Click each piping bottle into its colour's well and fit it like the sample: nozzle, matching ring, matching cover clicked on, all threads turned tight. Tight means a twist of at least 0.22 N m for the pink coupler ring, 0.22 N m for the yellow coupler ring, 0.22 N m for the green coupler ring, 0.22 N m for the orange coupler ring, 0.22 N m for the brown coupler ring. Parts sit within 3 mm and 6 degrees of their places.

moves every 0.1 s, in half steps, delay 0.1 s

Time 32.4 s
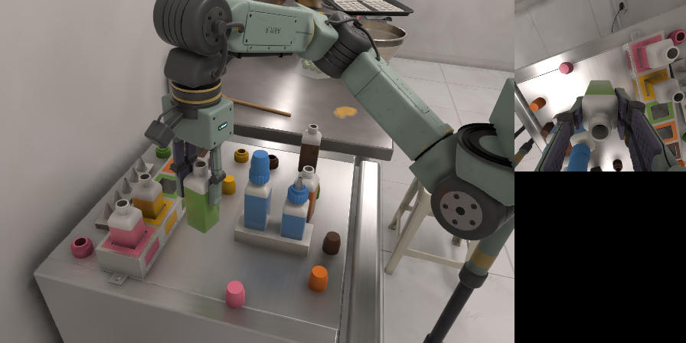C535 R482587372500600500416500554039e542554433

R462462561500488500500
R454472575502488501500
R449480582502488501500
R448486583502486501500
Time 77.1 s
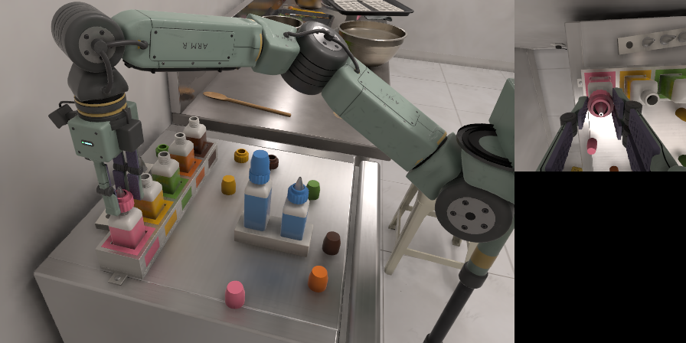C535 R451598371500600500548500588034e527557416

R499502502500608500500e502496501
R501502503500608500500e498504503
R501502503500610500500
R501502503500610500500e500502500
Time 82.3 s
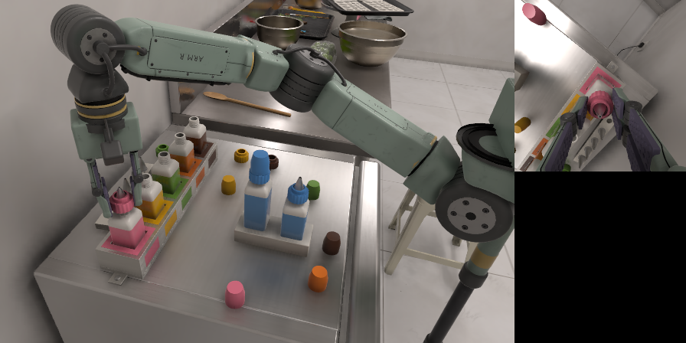C535 R451598371500600500402500481034e523565418

R499500502500604500500
R499498502501602498500
R501498503501604498500
R501498503500606500500
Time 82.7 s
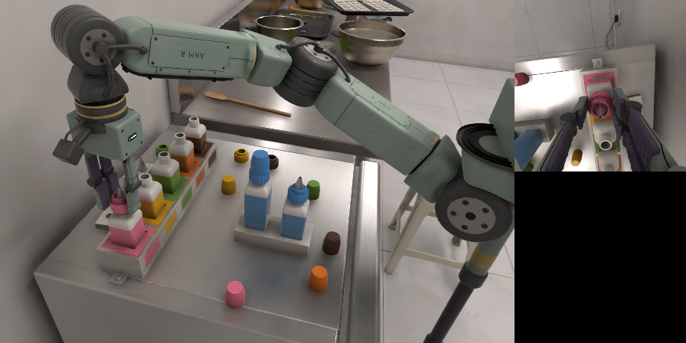C535 R451599371500600500416500555034e525562418

R501498503500606500500
R501498503501604498500
R501498503501602498500
R501498503500602500500
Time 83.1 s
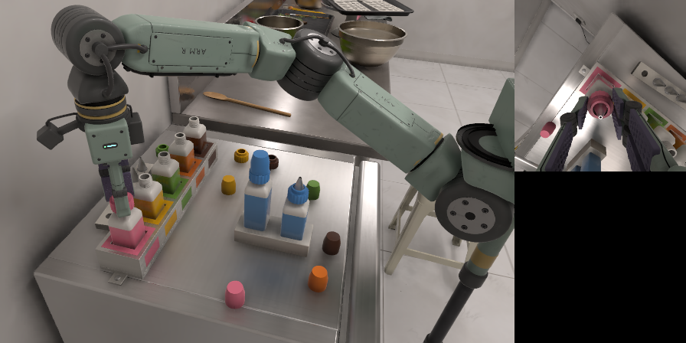C535 R451599371500600500480500598034e526558417

R502498501500602500500e504490498
R502498501500604500500e500500500
R502498501500604500500
R502496501500604500500e500498500
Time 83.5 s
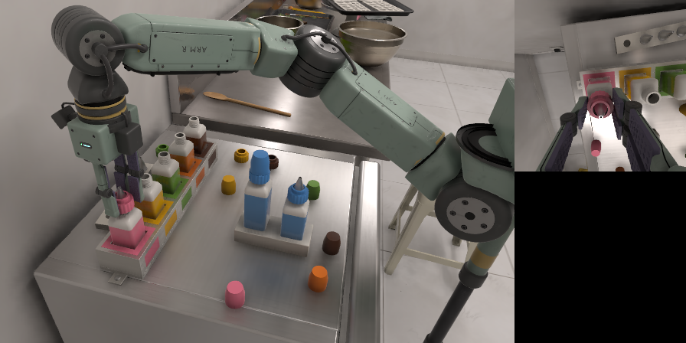C535 R451599371500600500553500585034e527557416

R502496501500604500500e499504502
R502496501500604500500
R500496500500604500500e501498498
R500496500500604500500e500502500
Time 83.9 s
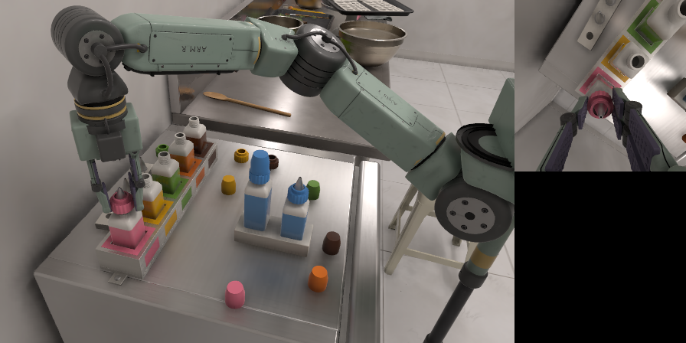C535 R451599371500600500598500522034e527557416

R500496500500604500500
R500496500500596500500
R500496500500560500500
R500496500500520500500
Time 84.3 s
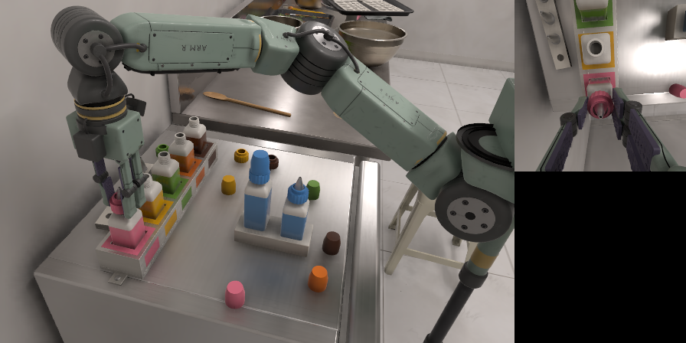C535 R451599371500600500591500460034e527555416

hold
hold
R500498500500494500510
R500500500499482502500
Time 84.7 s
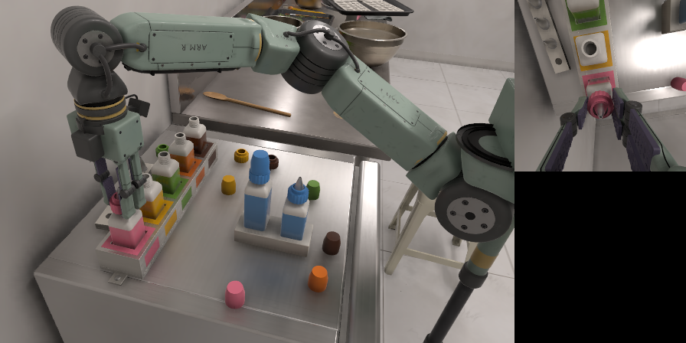C535 R451599371500600500591500460036e527555416

R500502500500448500500
R500504500500416500500
R500502500500400500500
R502500501500398500500
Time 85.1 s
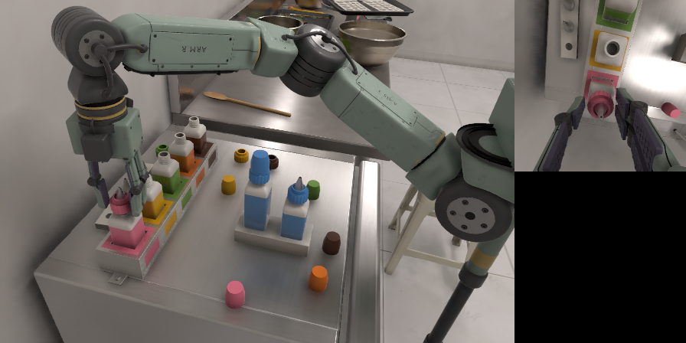C535 R451599371500600500599500512044e526558417

R500500500500396500500
R500500500500396500500
R500500500500394500500
R500500500500398500500
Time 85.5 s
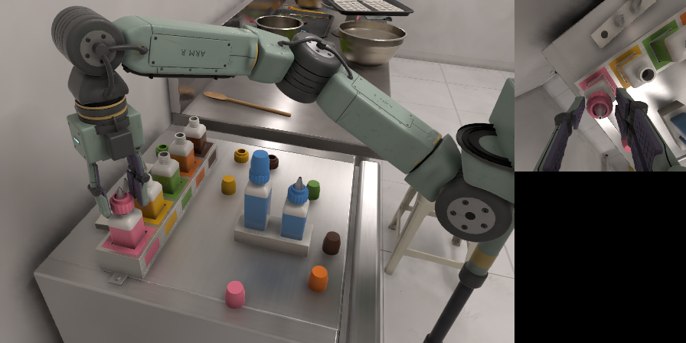C535 R451599371500600500561500579044e525562418

R500502500500396500500
R500500500500396500500
R500500500500396500500
R500500500500398500500
